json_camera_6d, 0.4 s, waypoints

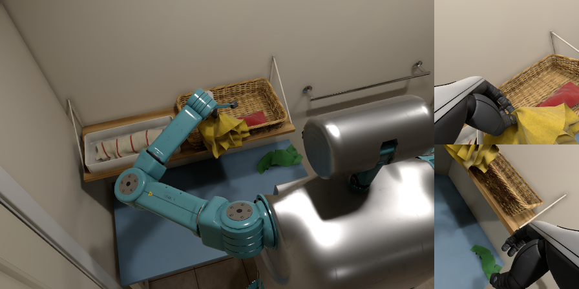R 351 -2 1199, 3 61 79, -57 -64 52, 44, tips 15 17 124, 21 76 125, 4 77 125. L -9 -101 1109, 25 49 84, 27 79 -55, 0, tips 16 -42 122, 22 -57 124, 3 -56 124. Base. Camera 1386, -3 -61 -79
{"right": {"position": [0.351, -0.002, 1.199], "rotation": [-0.823, 0.465, -0.326, -0.567, -0.642, 0.516], "gripper": 0.044, "thumb": [0.015, 0.017, 0.124], "index": [0.021, 0.076, 0.125], "middle": [0.004, 0.077, 0.125]}, "left": {"position": [-0.009, -0.101, 1.109], "rotation": [0.931, -0.360, -0.063, 0.270, 0.793, -0.546], "gripper": 0.000, "thumb": [0.016, -0.042, 0.122], "index": [0.022, -0.057, 0.124], "middle": [0.003, -0.056, 0.124]}, "base": [0.000, 0.000, 0.000]}

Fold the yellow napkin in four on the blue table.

{"right": {"position": [0.351, -0.002, 1.200], "rotation": [-0.823, 0.465, -0.327, -0.567, -0.642, 0.516], "gripper": 0.044, "thumb": [0.015, 0.017, 0.124], "index": [0.021, 0.077, 0.125], "middle": [0.004, 0.077, 0.125]}, "left": {"position": [-0.022, -0.127, 1.144], "rotation": [0.933, -0.354, -0.060, 0.275, 0.812, -0.515], "gripper": 0.000, "thumb": [0.020, -0.072, 0.105], "index": [0.019, -0.035, 0.114], "middle": [0.005, -0.046, 0.119]}, "base": [0.000, 0.000, 0.000]}
